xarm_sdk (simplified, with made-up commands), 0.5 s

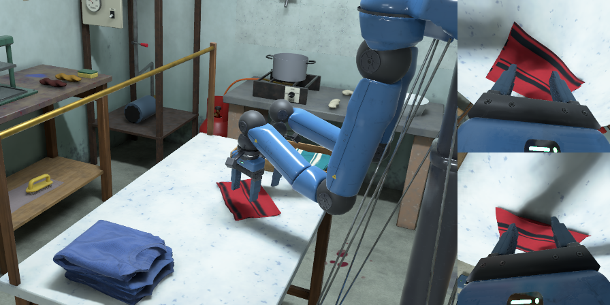R 406 -78 51, 11 8 -99, -90 42 -7, 68. L 432 52 54, 6 -6 -100, 91 -41 8, 68. Base. Camera -20 1340 759, 34 -86 -39, -92 -39 5
right.set_servo_cartesian([406.4, -77.5, 51.2, -176.1, 6.7, -114.6])
right.set_gripper_position(619)
left.set_servo_cartesian([431.9, 52.0, 54.1, 175.4, 1.8, 65.4])
left.set_gripper_position(618)
base.move(0.0, 0.0, 0.0)

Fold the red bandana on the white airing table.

right.set_servo_cartesian([395.3, -53.7, 44.6, -178.8, 5.3, -132.6])
left.set_servo_cartesian([467.1, 45.3, 46.5, 177.9, 2.6, 47.7])
base.move(0.0, 0.1, 0.0)
